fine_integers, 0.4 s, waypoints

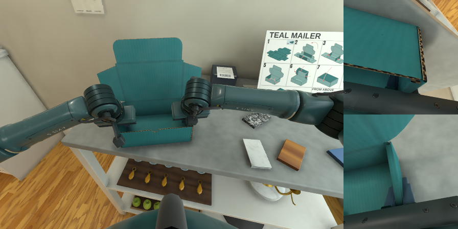R 513 -54 23, 49 5 -87, 11 -99 1, 9. L 486 170 22, 48 5 -87, -12 99 -1, 10. Base. Head 0 42. Camera 111 -1 407, 74 0 -67, 0 -100 0
51291,-5373,2341,-30159,-1740,-7964,883,48565,16952,2189,-1635,26279,300,1003,0,0,0,-16,7328

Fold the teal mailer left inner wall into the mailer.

51441,-5270,2284,-30064,-1825,-8238,0,48666,16973,539,-1633,26122,312,947,-8,0,-1,-37,7317
